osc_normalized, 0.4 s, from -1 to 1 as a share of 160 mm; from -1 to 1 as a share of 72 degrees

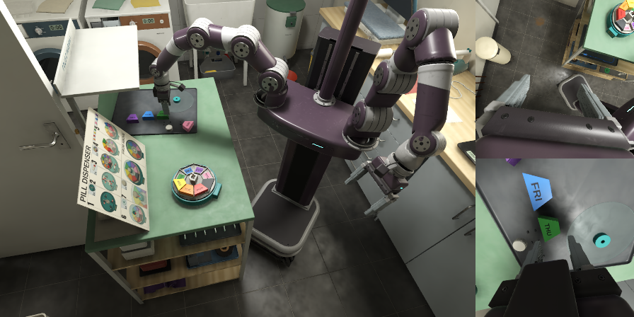R 194 -650 60, -1 -1 -100, -80 -60 1, 52. L 349 258 308, 33 -28 -90, -64 -77 1, 94. Base. Camera 912 165 1009, -54 -30 -79, -54 84 4

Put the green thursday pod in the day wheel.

[0.102, -0.099, -0.098, -0.004, -0.010, 0.007, -0.11, 0.000, 0.000, 0.000, 0.000, 0.000, 0.000, -1.00, 0.000, 0.000, 0.000]
